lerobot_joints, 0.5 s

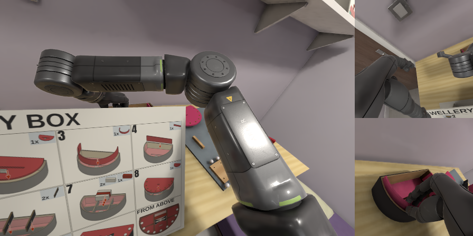R joints 135 14 -112 82 81 -103 119, 632 -134 86, 5 -9 -99, 50 -86 10, 1, tips 16 37 125, 25 53 126, 7 54 126, -10 41 61, -21 40 56. L joints 150 17 -66 69 85 -115 52, 510 85 405, 0 0 -100, -100 0 0, 96, tips 15 12 123, 23 -106 124, 6 -106 125, -10 -40 67, -21 -39 60. Torso joints 95. Base. Head -38 22. Camera 231 -58 388, 57 -58 -59, -59 -78 20
{"right_j1.pos": 135.4, "right_j2.pos": 14.3, "right_j3.pos": -111.5, "right_j4.pos": 82.0, "right_j5.pos": 80.9, "right_j6.pos": -102.8, "right_j7.pos": 118.8, "right_grip.pos": 1, "right_thumb_x.pos": 15.9, "right_thumb_y.pos": 37.4, "right_thumb_z.pos": 125.1, "right_index_x.pos": 24.6, "right_index_y.pos": 53.2, "right_index_z.pos": 126.1, "right_middle_x.pos": 6.8, "right_middle_y.pos": 54.5, "right_middle_z.pos": 126.0, "right_ring_x.pos": -10.1, "right_ring_y.pos": 41.3, "right_ring_z.pos": 61.2, "right_little_x.pos": -21.1, "right_little_y.pos": 39.6, "right_little_z.pos": 55.6, "left_j1.pos": 150.3, "left_j2.pos": 17.2, "left_j3.pos": -66.1, "left_j4.pos": 69.0, "left_j5.pos": 85.1, "left_j6.pos": -115.3, "left_j7.pos": 51.7, "left_grip.pos": 100, "left_thumb_x.pos": 15.1, "left_thumb_y.pos": 12.3, "left_thumb_z.pos": 123.0, "left_index_x.pos": 23.2, "left_index_y.pos": -105.6, "left_index_z.pos": 124.3, "left_middle_x.pos": 5.9, "left_middle_y.pos": -106.2, "left_middle_z.pos": 125.3, "left_ring_x.pos": -9.7, "left_ring_y.pos": -39.8, "left_ring_z.pos": 66.5, "left_little_x.pos": -21.0, "left_little_y.pos": -39.0, "left_little_z.pos": 59.9, "t1.pos": 95.4, "forward.pos": 0.0, "left.pos": 0.0, "turn_left.pos": 0.0, "pan.pos": -38.4, "tilt.pos": 22.2}

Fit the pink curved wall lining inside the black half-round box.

{"right_j1.pos": 135.4, "right_j2.pos": 14.3, "right_j3.pos": -111.5, "right_j4.pos": 82.0, "right_j5.pos": 80.9, "right_j6.pos": -102.7, "right_j7.pos": 118.8, "right_grip.pos": 18, "right_thumb_x.pos": 15.7, "right_thumb_y.pos": 27.1, "right_thumb_z.pos": 124.9, "right_index_x.pos": 24.5, "right_index_y.pos": 64.8, "right_index_z.pos": 126.0, "right_middle_x.pos": 6.8, "right_middle_y.pos": 64.2, "right_middle_z.pos": 125.9, "right_ring_x.pos": -10.2, "right_ring_y.pos": 41.3, "right_ring_z.pos": 63.2, "right_little_x.pos": -21.1, "right_little_y.pos": 39.6, "right_little_z.pos": 56.5, "left_j1.pos": 150.3, "left_j2.pos": 17.2, "left_j3.pos": -66.1, "left_j4.pos": 69.0, "left_j5.pos": 85.1, "left_j6.pos": -115.3, "left_j7.pos": 51.7, "left_grip.pos": 100, "left_thumb_x.pos": 15.0, "left_thumb_y.pos": 12.0, "left_thumb_z.pos": 123.1, "left_index_x.pos": 22.6, "left_index_y.pos": -105.7, "left_index_z.pos": 124.2, "left_middle_x.pos": 5.5, "left_middle_y.pos": -106.2, "left_middle_z.pos": 125.3, "left_ring_x.pos": -9.8, "left_ring_y.pos": -39.8, "left_ring_z.pos": 66.3, "left_little_x.pos": -21.4, "left_little_y.pos": -39.2, "left_little_z.pos": 60.2, "t1.pos": 95.4, "forward.pos": 0.0, "left.pos": 0.0, "turn_left.pos": 0.0, "pan.pos": -38.4, "tilt.pos": 22.2}
